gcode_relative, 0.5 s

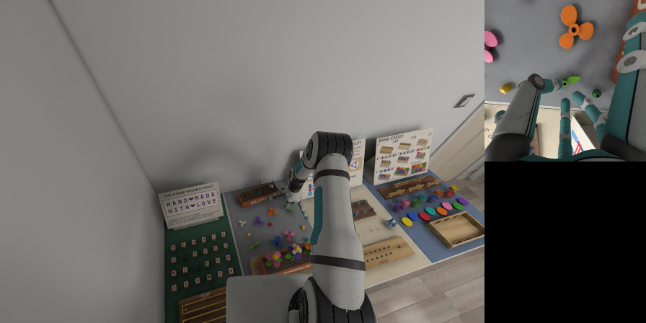R 595 -108 48, 0 0 -100, 81 -58 0, 26, tips 0 -21 146, 112 -36 129, 12 17 147, -12 17 146, -111 -36 130. Base. Camera 24 182 1009, 69 -4 -73, -5 -100 0

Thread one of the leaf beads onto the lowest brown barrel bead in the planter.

G91 G1 X0.1 Y0.0 Z-7.7 A0.0 B-0.4 C-3.2 S26.0
